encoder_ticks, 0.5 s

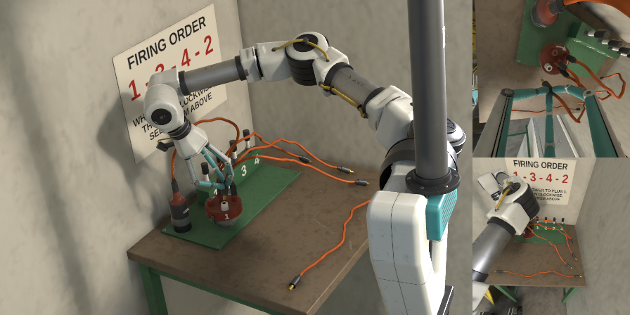R joints 110 35 -117 67 -85 104 -43, 584 -327 172, -24 -39 -89, -30 -84 45, 8, tips 0 -12 198, 10 3 199, -8 -1 199. Torso joints 357. Base. Camera -255 1058 1125, 44 -76 -48, -89 -43 -13
3297,2444,722,2806,1084,3236,1559,8,0,-12,198,10,3,199,-8,-1,199,357,0,0,2048

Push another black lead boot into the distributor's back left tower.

3237,2307,682,2554,1020,3244,1446,0,0,-7,196,-4,-3,193,9,-6,192,357,0,0,2048
